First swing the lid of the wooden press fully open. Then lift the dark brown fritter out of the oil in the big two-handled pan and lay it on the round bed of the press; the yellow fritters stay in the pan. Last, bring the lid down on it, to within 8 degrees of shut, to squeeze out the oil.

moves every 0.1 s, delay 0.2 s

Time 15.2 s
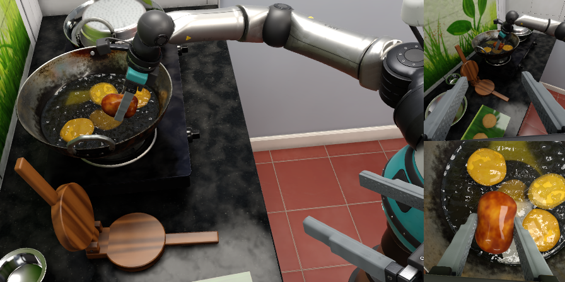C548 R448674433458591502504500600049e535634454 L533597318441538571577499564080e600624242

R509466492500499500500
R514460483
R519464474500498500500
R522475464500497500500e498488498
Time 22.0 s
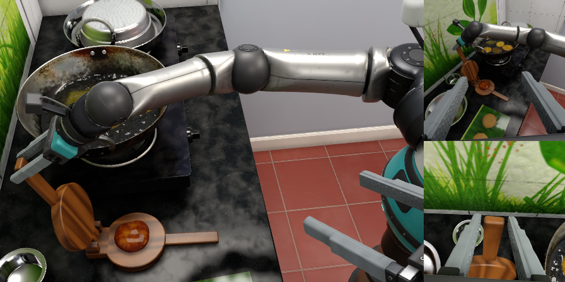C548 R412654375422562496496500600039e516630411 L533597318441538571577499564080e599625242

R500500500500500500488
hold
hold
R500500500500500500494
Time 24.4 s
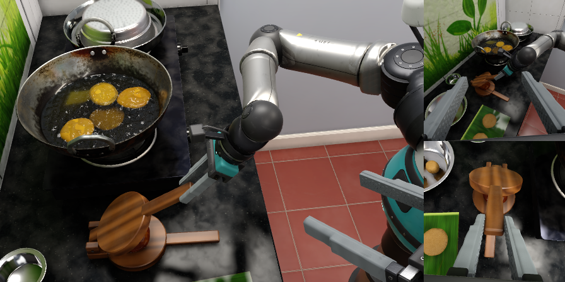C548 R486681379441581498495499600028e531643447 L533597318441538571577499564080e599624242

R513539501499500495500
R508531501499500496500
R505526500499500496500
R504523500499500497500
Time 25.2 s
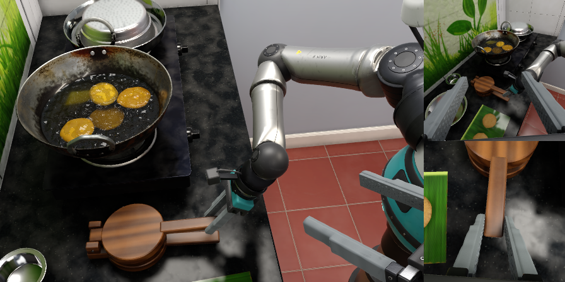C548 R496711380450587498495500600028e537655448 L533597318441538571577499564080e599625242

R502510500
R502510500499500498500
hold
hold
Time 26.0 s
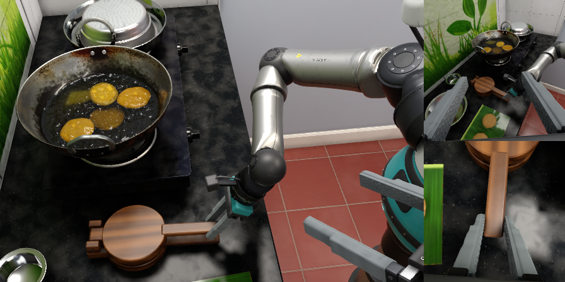C548 R497716380452588498495500600028e538657447 L533597318441538571577499564080e599625242

R500501500
R500501500500500500514
hold
hold
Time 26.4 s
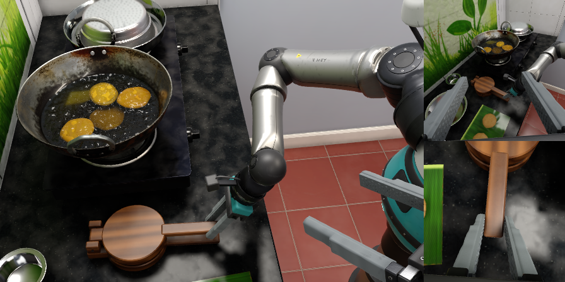C548 R497715380452588498495499600028e537657447 L533597318441538571577499564080e599625242

hold
R500499500499500500518
R505492500
R511481501500500499523
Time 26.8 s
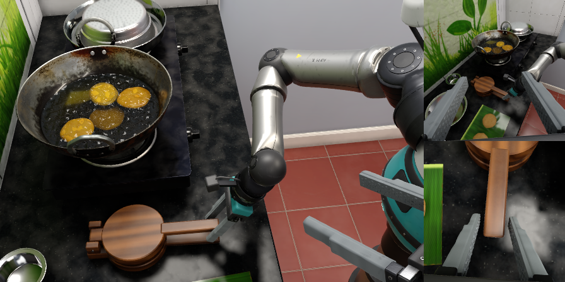C548 R497716380452588498495499600042e537657447 L533597318441538571577499564080e599625242

R512468501
R509460501500500500512
R505462501
R503469501
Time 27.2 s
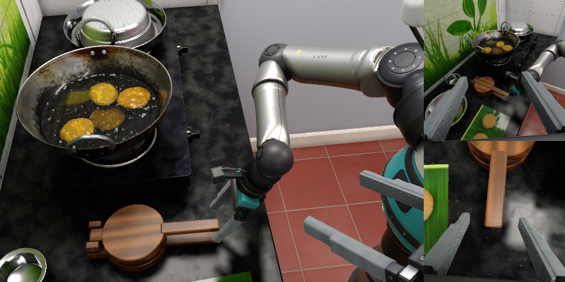C548 R500708380453588498495500600074e537654448 L533597318441538571577499564080e599625242

R501482500
R500494500
hold
R500500500
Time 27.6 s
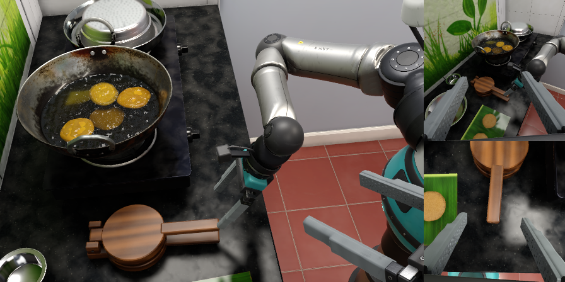C548 R502694381452588497495500600080e535649449 L533597318441538571577499564080e599625242

hold
hold
hold
hold
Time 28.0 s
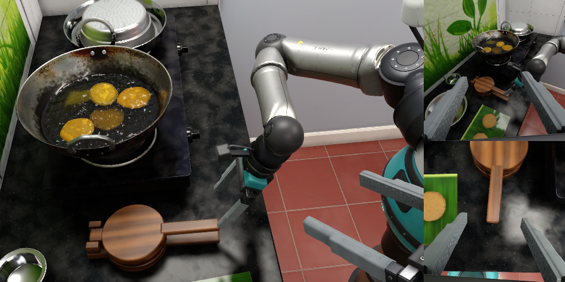C548 R502694381453588498496500600080e535649449 L533597318441538571577499564080e599625242

hold
hold
hold
hold
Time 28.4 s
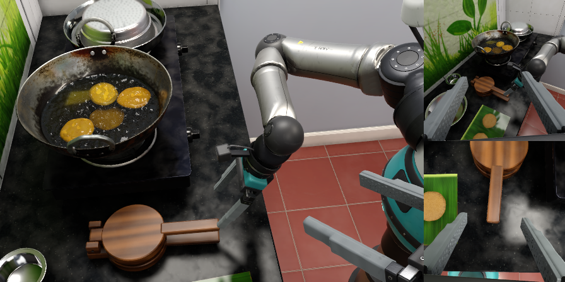C548 R502694381452588498495500600080e535649449 L533597318441538571577499564080e599625242

hold
hold
hold
hold
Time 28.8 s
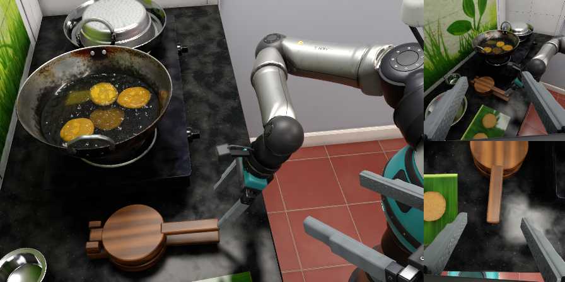C548 R502694381452588498495500600080e535649449 L533597318441538571577499564080e599625242

hold
hold
hold
hold
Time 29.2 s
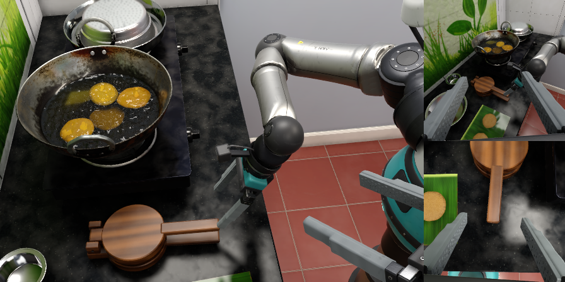C548 R502694381452588498495500600080e535649449 L533597318441538571577499564080e599625242

done
